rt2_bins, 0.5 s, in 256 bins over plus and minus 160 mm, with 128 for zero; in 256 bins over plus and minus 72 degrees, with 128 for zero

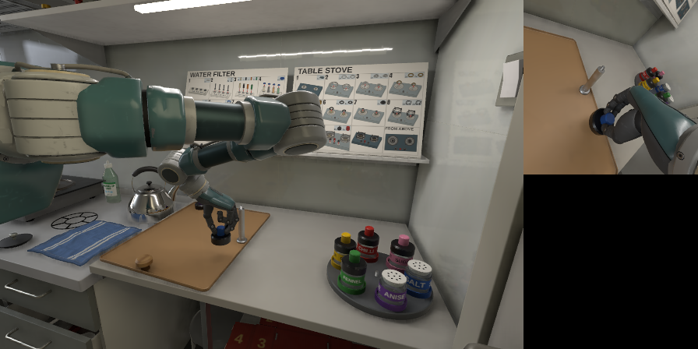R 418 -192 959, 0 0 -100, 65 -76 0, 16, tips 15 30 124, 24 62 125, 6 61 125, -10 41 59, -21 40 53. Base. Camera -174 -502 1303, 92 29 -27, 31 -95 0

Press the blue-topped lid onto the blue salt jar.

0 133 43 151 128 128 102 252 128 130 127 128 128 128 128 127 127 128 129 127 128 129 126 128 128 128
